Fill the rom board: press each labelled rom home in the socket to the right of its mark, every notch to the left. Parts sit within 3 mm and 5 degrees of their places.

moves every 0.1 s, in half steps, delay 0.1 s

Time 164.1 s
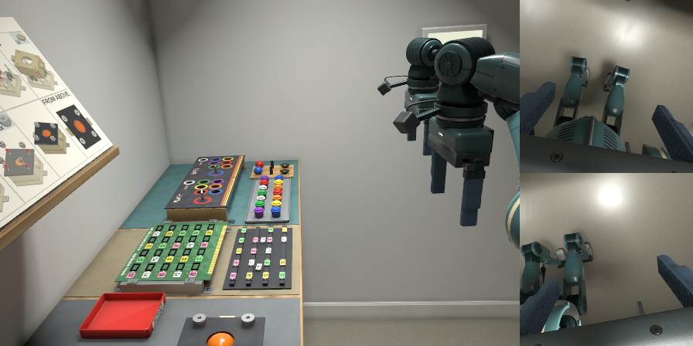C520 R588581507501600500504500600110e653561523 L567575409500600500504500600110e607541349

hold
R500498500 L500498500
R500490500e500490500 L500490500e500490500
R500480500e500480500 L500480500e500480500
R500470500e500470500 L500470500e500468500
R500464500e500462500 L500464500e500462500
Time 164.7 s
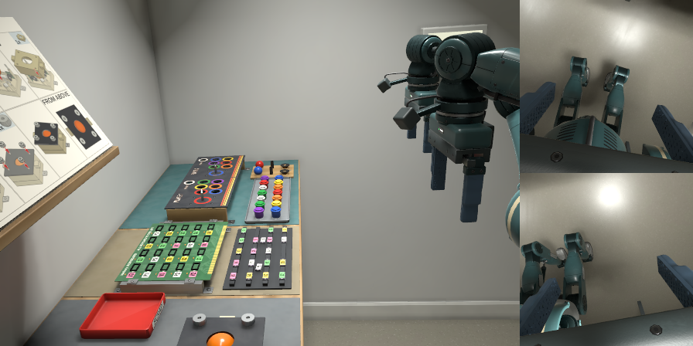C520 R588579507501600500504500600110e653559522 L567572409500600500504500600110e607539350

R500454500e500456500 L500454500e500458502
R500446500e499452496 L500446500e499456504
R500448500e499452496 L500448500e499458504
R500454500e500456498 L500456500e500458502
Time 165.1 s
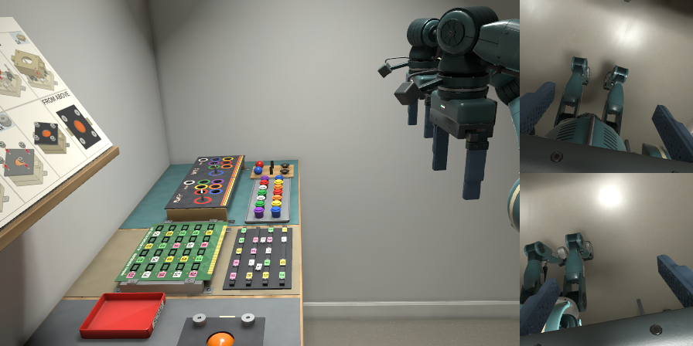C520 R588570507501600500504500600110e653550522 L567563409500600500504500600110e607530350

R500460500e500458500 L500460500e500458500
R500462500e500460502 L500462500e500458498
R500460500e500460502 L500458500e500458500
R500456500e500458500 L500456500e500458500
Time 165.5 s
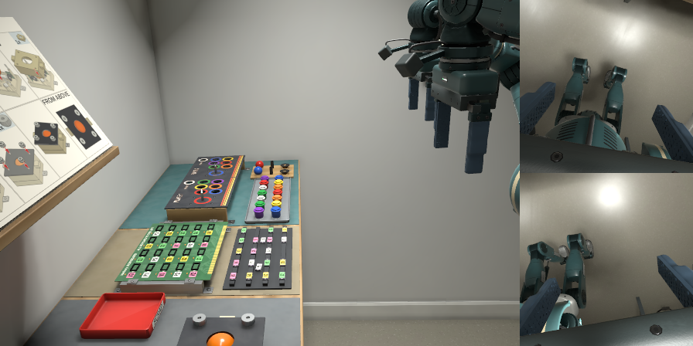C520 R588561507501600500504500600110e653541522 L567554409500600500504500600110e607521350

R500458500e500458500 L500458500e500458500
R500460500e500458500 L500460500e500458500
R500458500e500458500 L500458500e500458500
R500458500e500458500 L500458500e500458500
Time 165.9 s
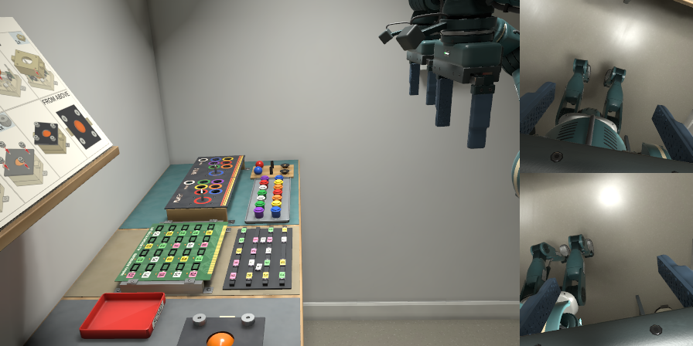C520 R588552507501600500504500600110e653532522 L567545409500600500504500600110e607513350

R500462500e500460502 L500460500e500458500
R500460500e500458500 L500460500e500458500
R500456500e500456500 L500456500e500458500
R500458500e500458500 L500458500e500458498
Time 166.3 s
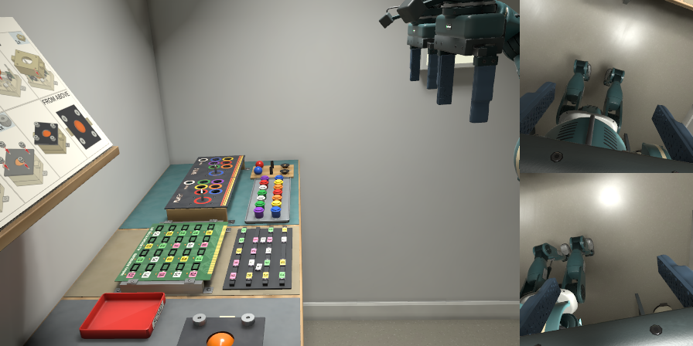C520 R588543507501600500504500600110e653523522 L567536409500600500504500600110e607504350

R500460500e500460502 L500460500e500458498
R500458500e500458500 L500458500e500458500
R500458500e500458500 L500458500e500458500
R500460500e500458500 L500460500e500458500
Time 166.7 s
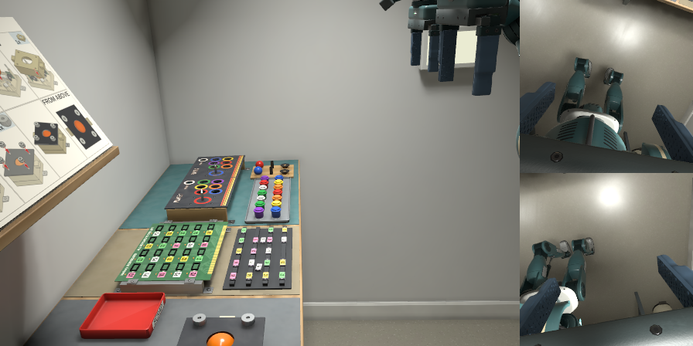C520 R588534507501600500504500600110e653514522 L567527409500600500504500600110e607495350

R500460500e500458500 L500460500e500458500
R500458500e500458500 L500458500e500458500
R500460500e500460500 L500460500e500458500
R500464500e501462502 L500464500e500458498
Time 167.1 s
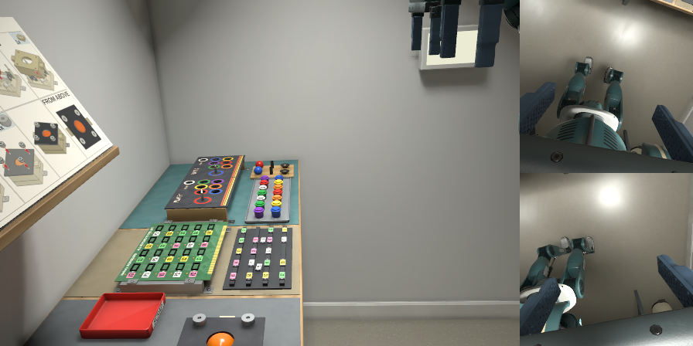C520 R588525507501600500504500600110e653506522 L567519409500600500504500600110e607486350

R500474500e503468505 L500474500e499462496
R500484500e501480504 L500484500e499474496
hold
hold
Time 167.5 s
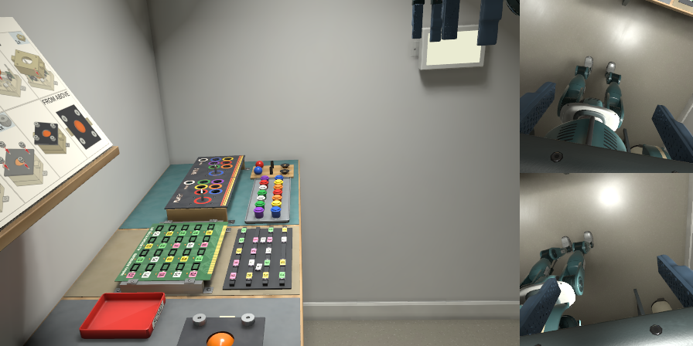C520 R588520507501600500504500600110e653499523 L567513409500600500504500600110e607479349

hold
B502499500
B507495501
B514490502
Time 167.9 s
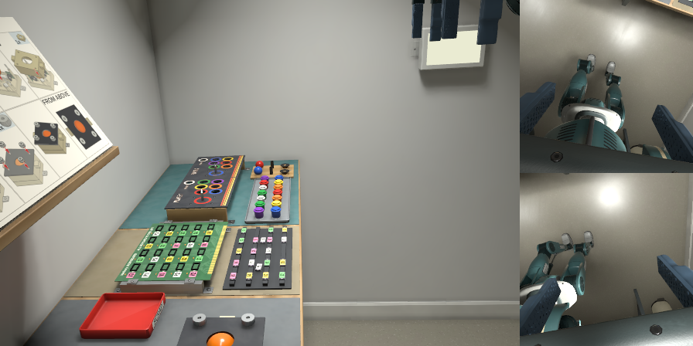C520 R588520507501600500504500600110e653499523 L567513409500600500504500600110e607479349

B522484503
B530480504
B536476506
B541472507
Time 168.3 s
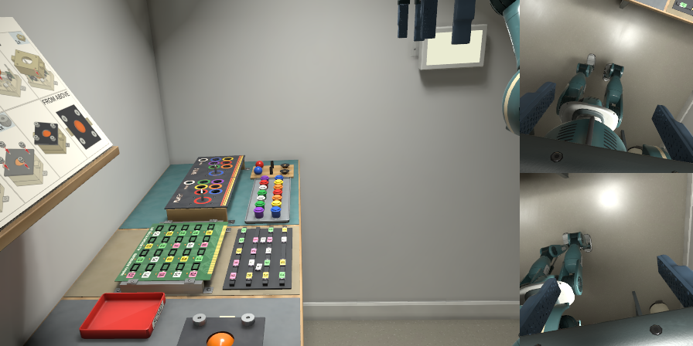C520 R580519512501600500503500600110e644499529 L559513415500600500503500600110e599479355

B546469507
B550466507
B553464507
B554463508
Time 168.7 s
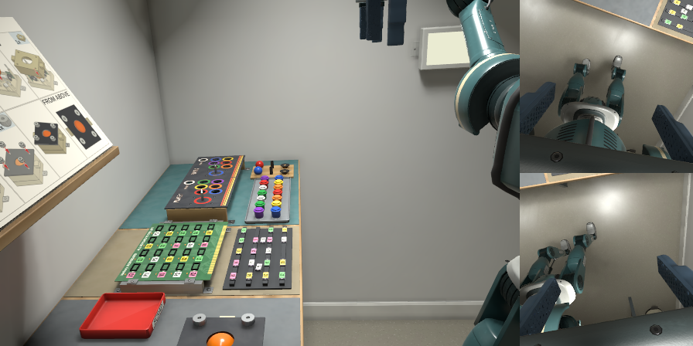C520 R559519524501600500501500600110e622499542 L540513426500600500501500600110e582479367

B556462508
B556462508
B555462508
B553464508
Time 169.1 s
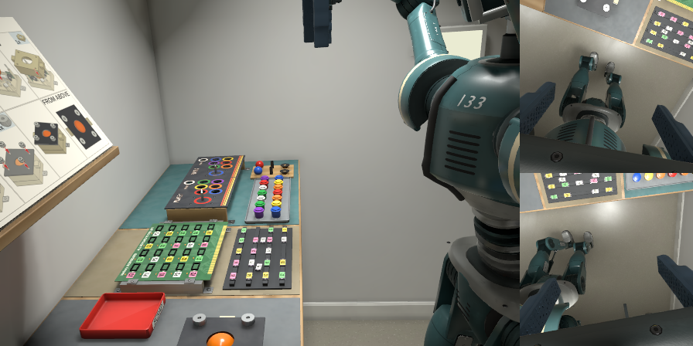C520 R533519538501600500499500600110e597499557 L517513440500600500499500600110e560479382

B549467507
B546469507
B541472506
B536476505
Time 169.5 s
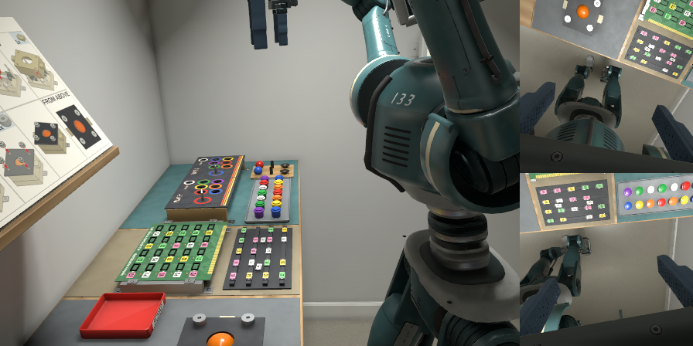C520 R509520551501600500497500600110e573499571 L495513452500600500497500600110e540479395

B529480504
B521485504
B514490503
B507495501
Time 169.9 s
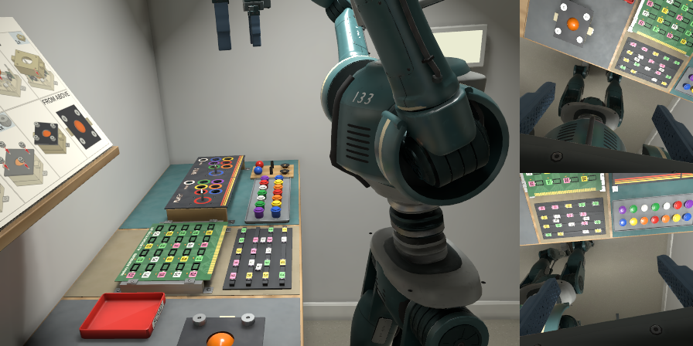C520 R494520558501600500495500600110e558499579 L481513459500600500495500600110e527479403

hold
hold
hold
hold
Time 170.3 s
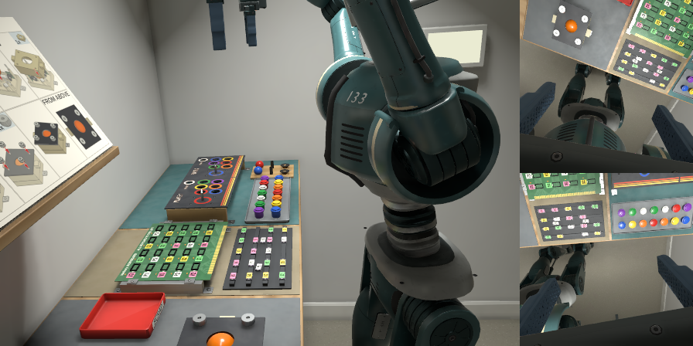C520 R493520559501600500495500600110e556499580 L480513460500600500495500600110e526479404

hold
hold
R499506506500502500500
R496520518500506500500
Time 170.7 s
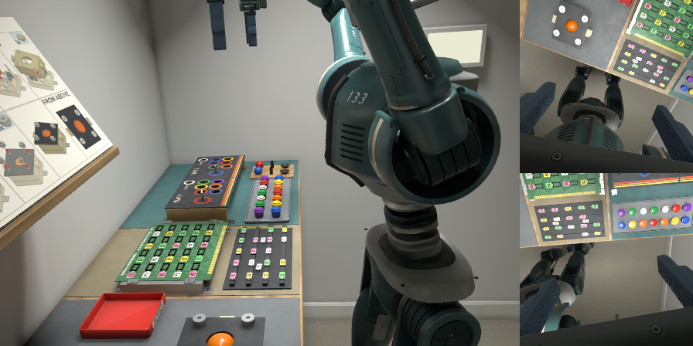C520 R493520559501600500495500600110e556499580 L480513460500600500495500600110e526479404

R490538533499512498500
R485558546499518496500
R483578556499522496500
R480600559501526496500e498556536
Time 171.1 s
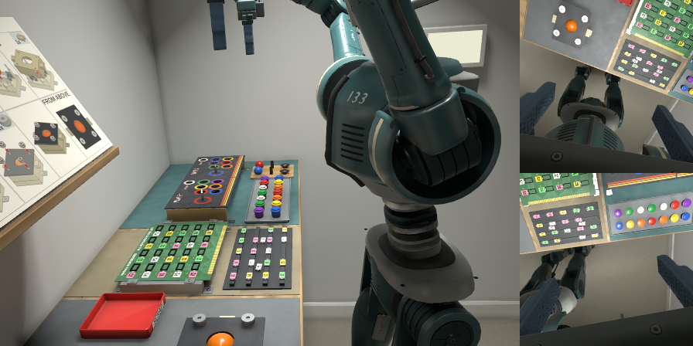C520 R491527565502600499503500600110e555504584 L480513460500600500495500600110e526479404

R480620557501526494500e495566538
R480638551502524490500
R481656539502520490500
R481666520504516491500e476598533
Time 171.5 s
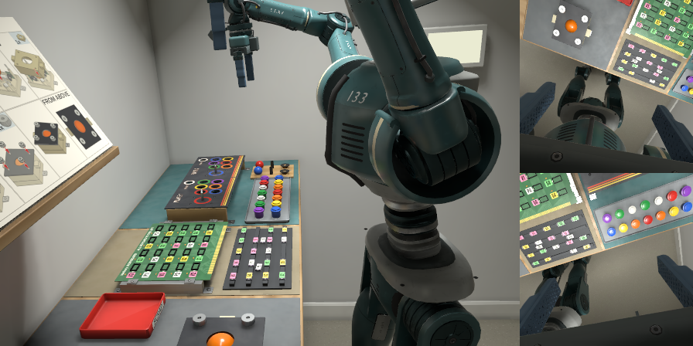C520 R487551576507600499521499598110e554518592 L480513460500600500495500600110e526478404

R480668497504510491500e467602527
R480668473504504493500e461598518
R481662450505498497500e458596511
R481652432504494501500e454598502
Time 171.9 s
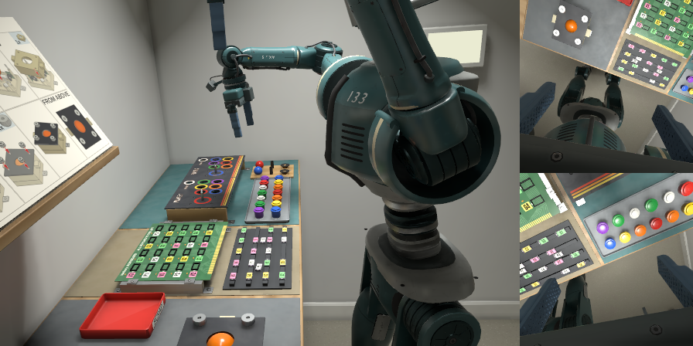C520 R483587576514599501528495596110e547538598 L480513460500600500495500600110e526479404

R481636415503490505500e450590494
R482620401501488506500e448584486
R482600393500486510500e449574482
R490584395497486512500e454566477
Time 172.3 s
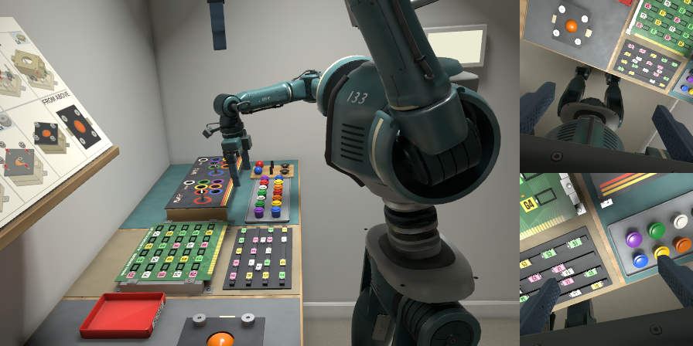C520 R479616559511599504522494597110e537558597 L480513460500600500495500600110e526479404

R494564404495486513500e462554477
R497546417493488511500e472542481
R499532432494490509500e475530482
R500520455497494505500e482518488
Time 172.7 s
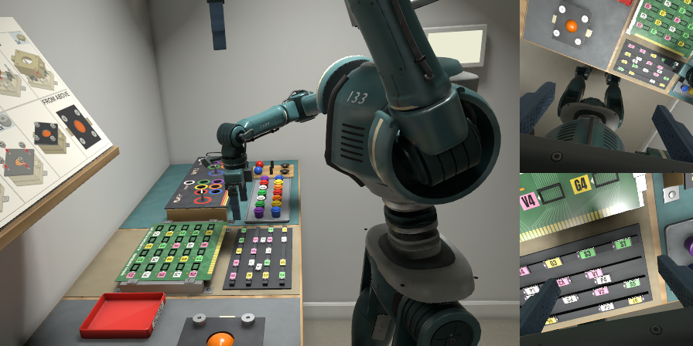C520 R478631538503600502513498599110e528570592 L480513460500600500495500600110e526479404

R499510477
R500504492
hold
hold
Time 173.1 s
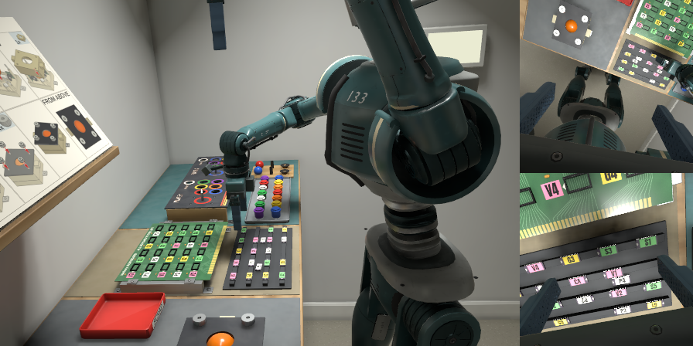C520 R478634532500600500510500600110e526573590 L480513460500600500495500600110e526478404

hold
R498516501500498500460
R497532503500496500460
R497542503500498500460
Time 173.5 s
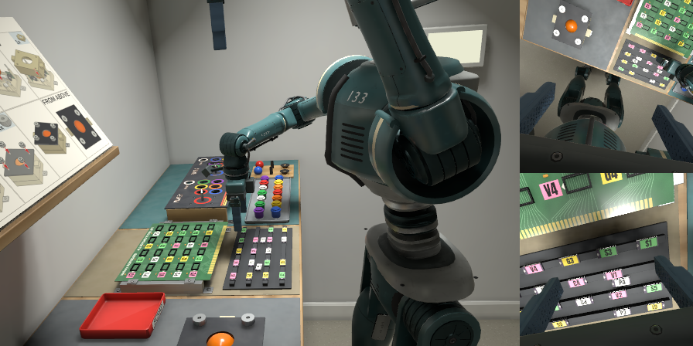C520 R478636532500600500509500600099e526574590 L480513460500600500495500600110e526478404

R495542503500500502460
R496540501500500502460
R498534501500500500466
R498524501
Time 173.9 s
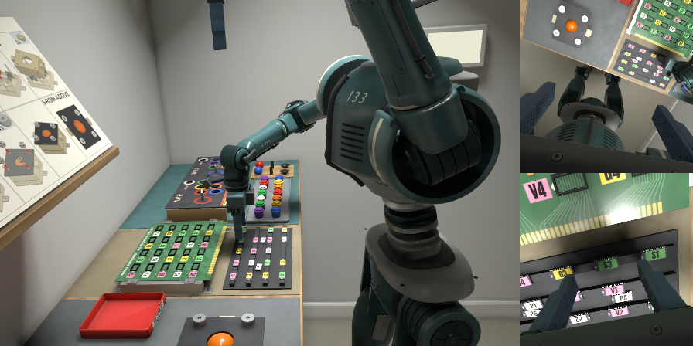C520 R477644533500600500508500600063e526576589 L480513460500600500495500600110e526478404

R498516501
R500516502
R500518500
R500516500
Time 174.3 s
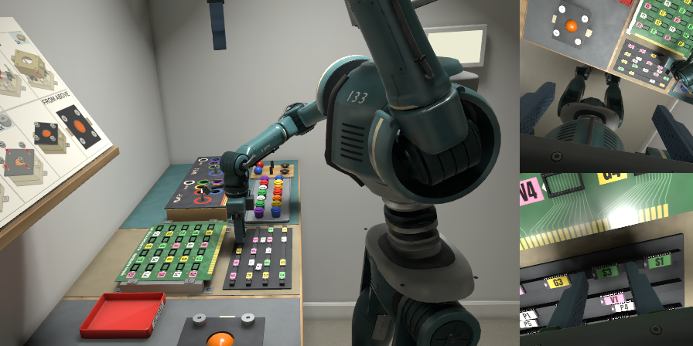C520 R477648533500600500509500600043e526578588 L480513460500600500495500600110e526478404

R500512500
R500506500
hold
hold
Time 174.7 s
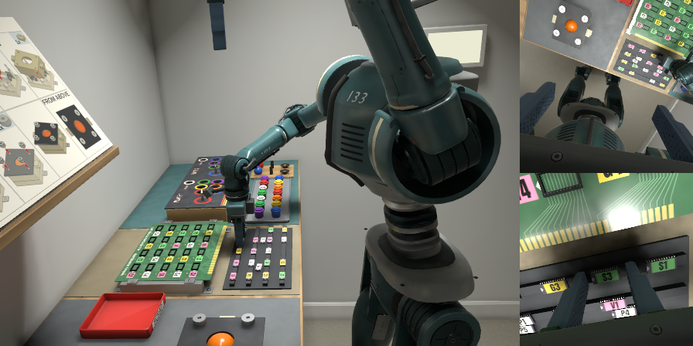C520 R477650533500600500509500600043e526579587 L480513460500600500495500600110e526478404

R500500500500500500472
hold
hold
hold
hold
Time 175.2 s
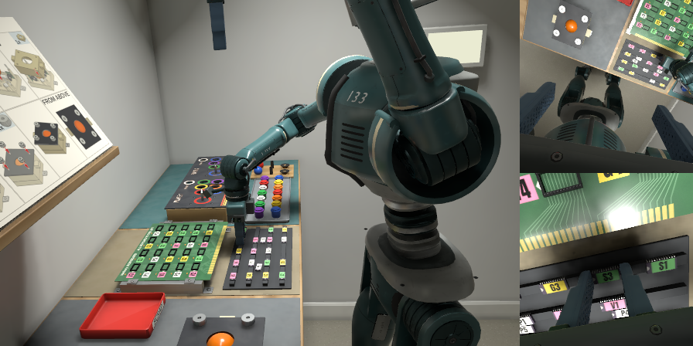C520 R477650533500600500509500600031e526579587 L480513460500600500495500600110e526478404

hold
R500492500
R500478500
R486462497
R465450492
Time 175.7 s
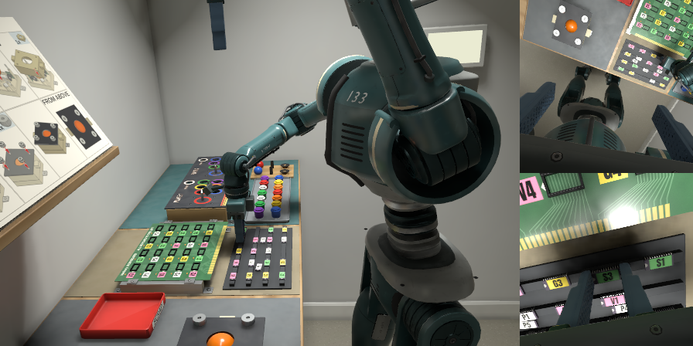C520 R476647533500600500509500600030e526578588 L480513460500600500495500600110e526478404

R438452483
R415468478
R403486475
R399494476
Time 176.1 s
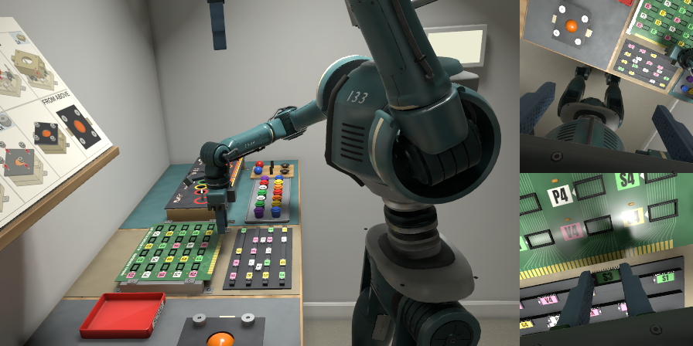C520 R462639529501600500509500600029e518580583 L480513460500600500495500600110e526478404

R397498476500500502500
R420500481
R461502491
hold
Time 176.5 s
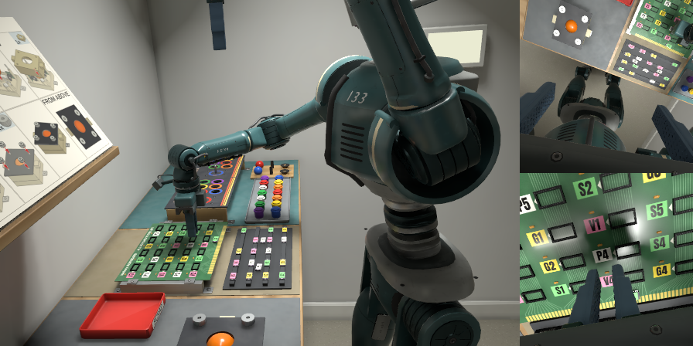C520 R444639525501600500509500600015e504583571 L480513460500600500495500600110e526478404

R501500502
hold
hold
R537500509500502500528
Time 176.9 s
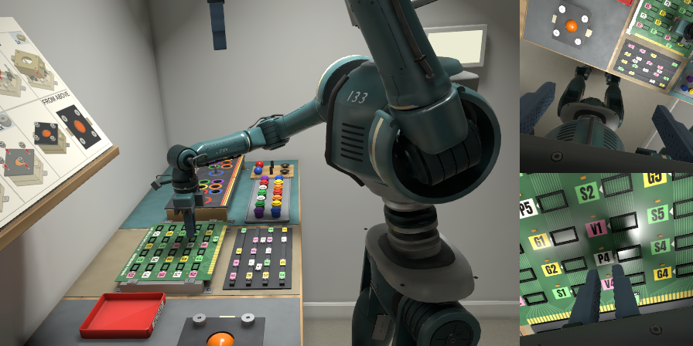C520 R444639525500600500508500600015e504583571 L480513460500600500495500600110e526478404

R573498515
R578498516500504500500
R561500512
R534502506
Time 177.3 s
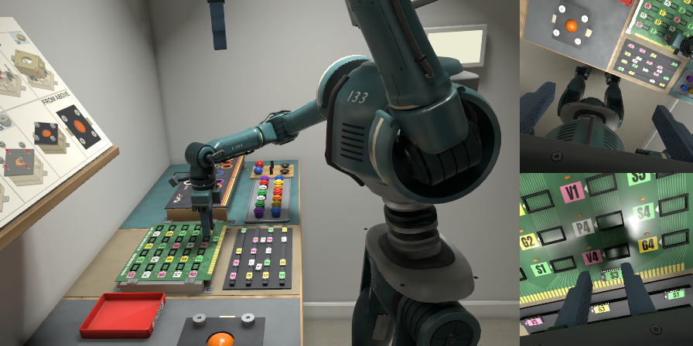C520 R457639528499600500511500599038e511582578 L480513460500600500495500600110e526478404

hold
R502500500
hold
R500502500
R500522502
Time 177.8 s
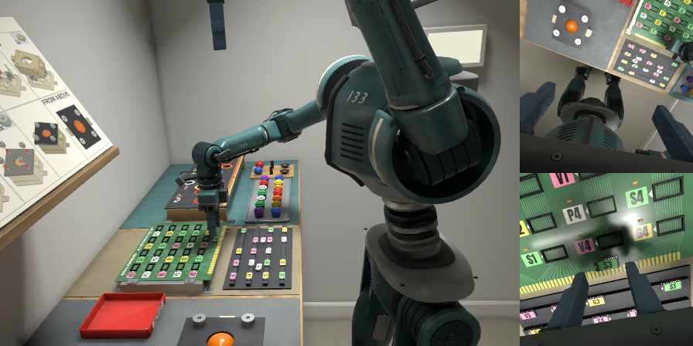C520 R460639528500600500511500599043e514581580 L480513460500600500495500600110e526478404

R500540502500502500500
R500538500
R500520500
R500508500
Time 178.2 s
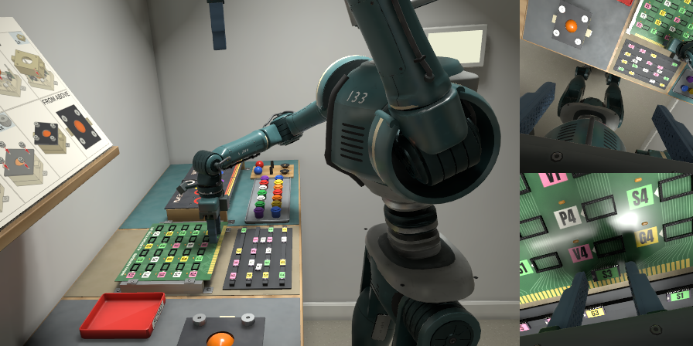C520 R459645528500600500512500599043e514583580 L480513460500600500495500600110e526478404

hold
hold
R500500500500500500472
hold
hold
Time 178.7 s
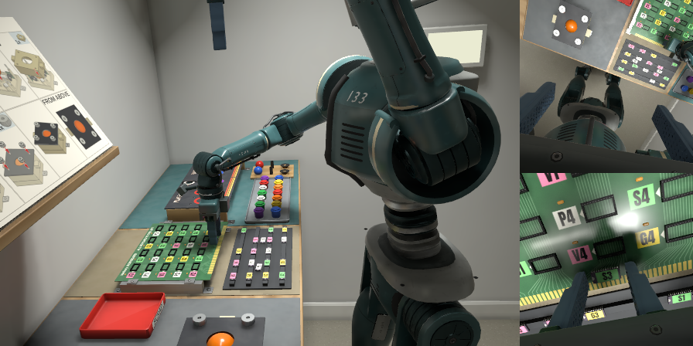C520 R459646528500600500512500599038e515583579 L480513460500600500495500600110e526478404

hold
R500494500
R500470500
R494448499
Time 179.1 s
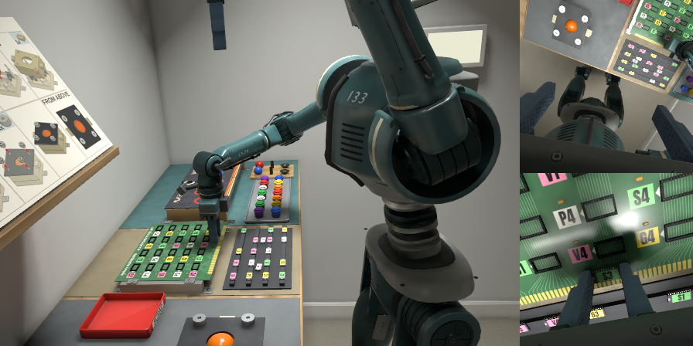C520 R460645528500600500512500599030e515583580 L480513460500600500495500600110e526478404

R463458491
R428484483
R405498478500498498500
R397500476500496500500
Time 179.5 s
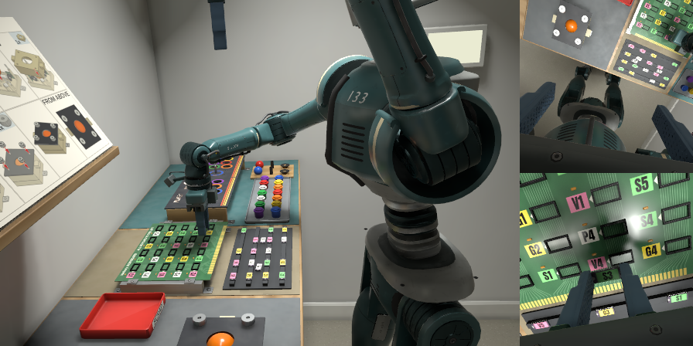C520 R450638526500600500512500599030e509582576 L480513460500600500495500600110e526478404

R393500475
R393500473
R393504473500498502500
R397510476
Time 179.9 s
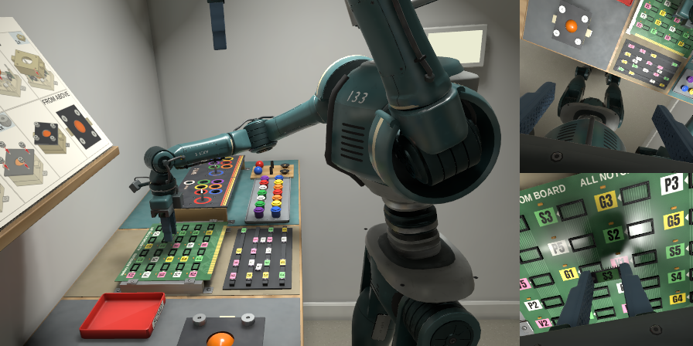C520 R428638521501600500510500600030e494582561 L480513460500600500495500600110e526478404

R418518481
R444522487
R472518496501498502500
R490508500
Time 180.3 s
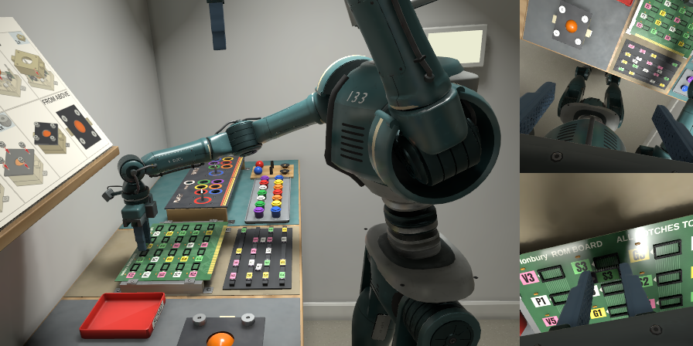C520 R413642517501600500509500600030e483578543 L480513460500600500495500600110e526478404

hold
hold
R500510502500502502500
R499518506
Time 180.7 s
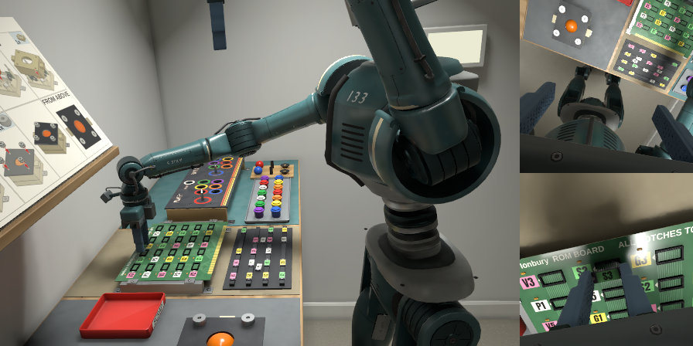C520 R412642517500600500508500600030e483578541 L480513460500600500495500600110e526478404

R499520506
R498516501
R500520500
R500530500
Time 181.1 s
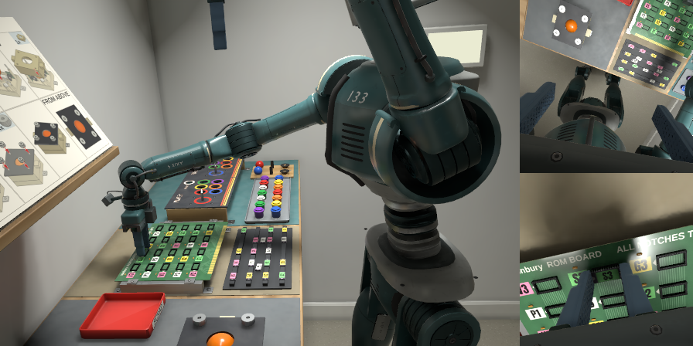C520 R412645517499600500509500600030e483579540 L480513460500600500495500600110e526478404

R500532500
R500526500
R500512500
R500498500
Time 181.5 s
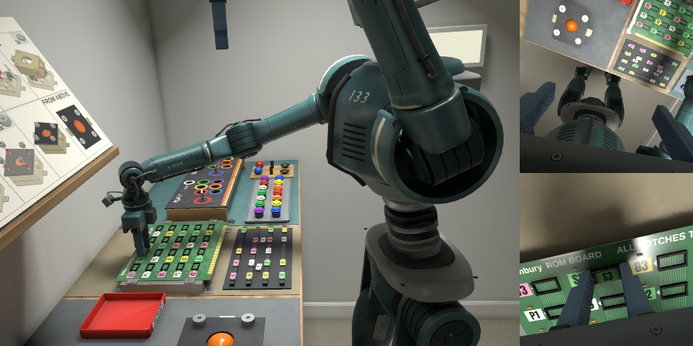C520 R412646517499600501509499600030e483579539 L481513460500600500495500600110e526478404

R500494500
hold
hold
hold
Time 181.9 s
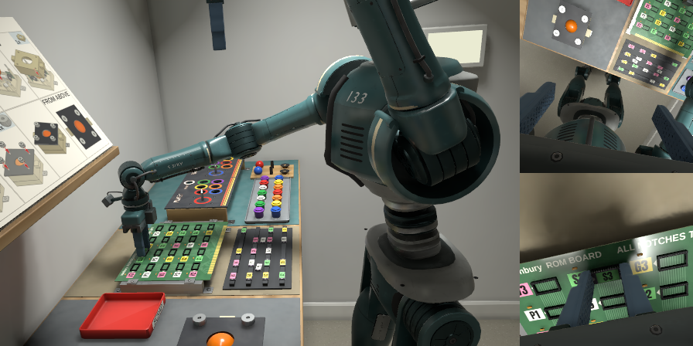C520 R412646517499600500509500600030e483579541 L480513460500600500495500600110e526479404

R500494500500500500512
hold
hold
hold
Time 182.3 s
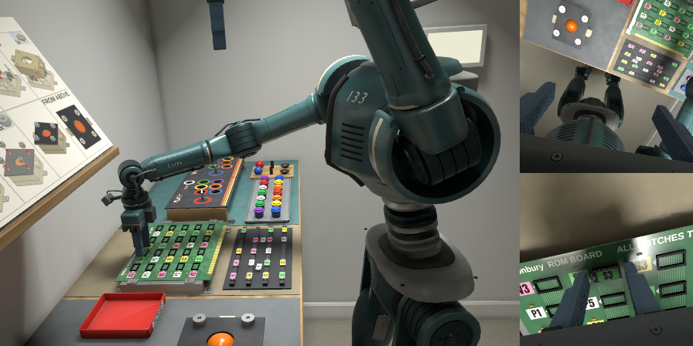C520 R412645517499600500509500600042e483579541 L480513460500600500495500600110e526478404

R500500500
R500490500
R505480497
R530480485e517516531
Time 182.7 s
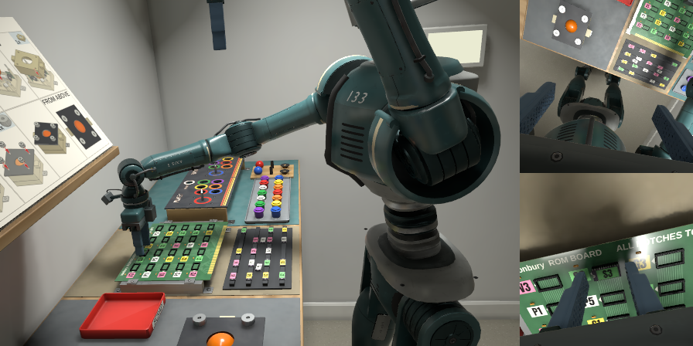C520 R412643517499600500509500600042e483578541 L480513460500600500495500600110e526478404

R563486469
R583492462
R590496457
R595502452
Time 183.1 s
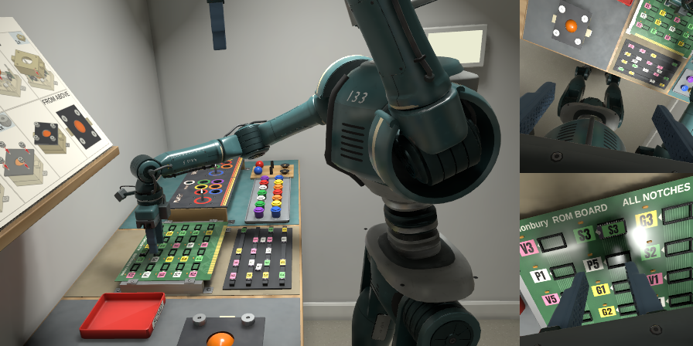C520 R425640511499600500509500600042e488583550 L480513460500600500495500600110e526478404

R595502452
R595502454
R595502452e527526515
R595502452
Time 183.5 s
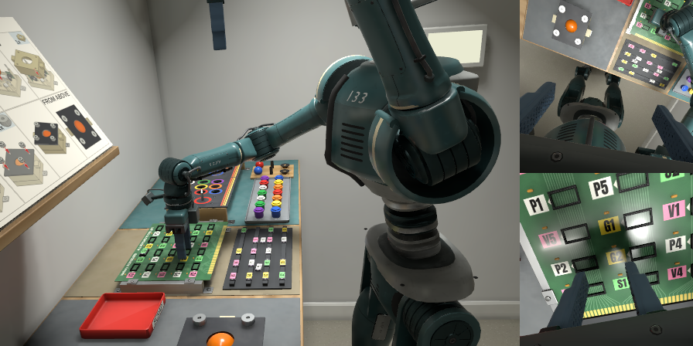C520 R445640502498600500509500600042e495587557 L480513460500600500495500600110e526478404

R593502452
R593508454501498496500
R591516455
R572524465
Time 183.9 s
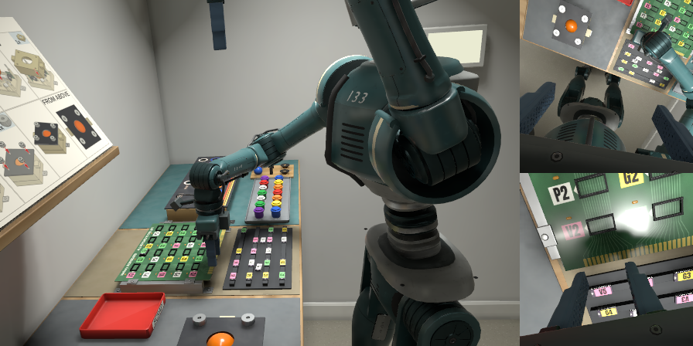C520 R464641492499600500508500600042e500592558 L480513460500600500495500600110e526478404

R544526478
R521520489
R507508496
hold
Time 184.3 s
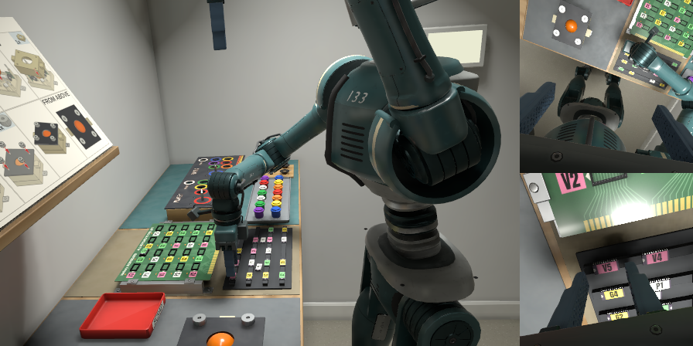C520 R473645488500600500508500600042e502596557 L480513460500600500495500600110e526478404

hold
R498514501
R498526501500502500500
R500526500
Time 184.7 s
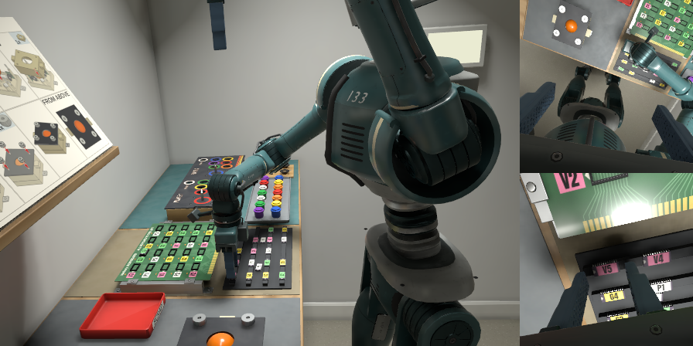C520 R473647488500600500508500600042e502596557 L480513460500600500495500600110e526478404

R500516500e509510498
R498506500
hold
hold
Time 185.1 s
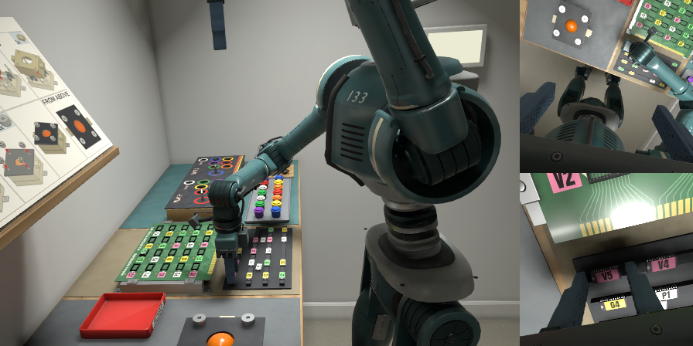C520 R473650488500600500509500600042e504598557 L480513460500600500495500600110e526478404

R500500500500500500472
hold
hold
hold
R500498500
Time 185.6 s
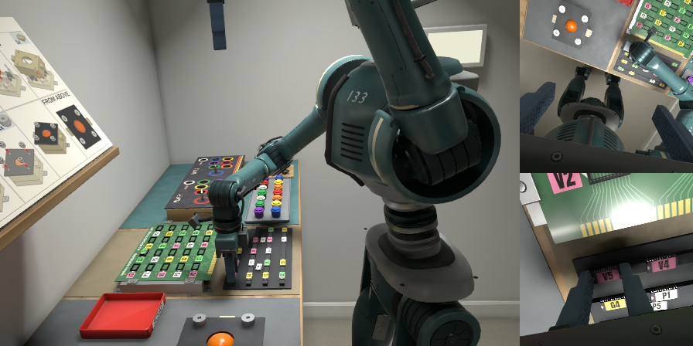C520 R473650488500600500509500600031e504598557 L480513460500600500495500600110e526478404

R500486500
R496470501
R476456507
R450450511
